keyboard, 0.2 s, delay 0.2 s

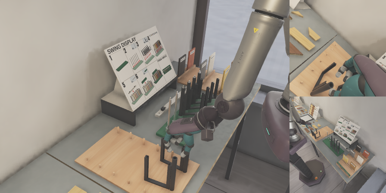R 107 588 622, -5 100 2, -91 -6 41, 17, tips 15 25 124, 15 69 125, 7 44 74, -10 40 66, -22 39 60. Base. Camera 773, 1 53 85, 100 -1 0

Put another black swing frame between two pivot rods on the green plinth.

> a2 f19 w1 x1
